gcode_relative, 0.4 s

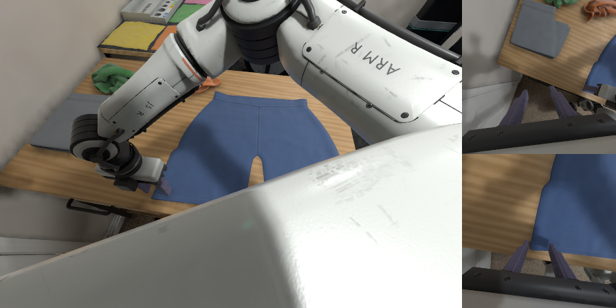R 356 126 840, 0 0 -100, -46 -89 0, 53. L 423 395 1068, 18 0 -98, 0 -100 0, 58. Base. Head -20 60. Camera 132 -23 1327, 47 -17 -87, -34 -94 0

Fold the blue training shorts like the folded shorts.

T1 G91 G1 X-1.0 Y4.3 Z-13.5 A-0.2 B0.1 C0.5 S53.0
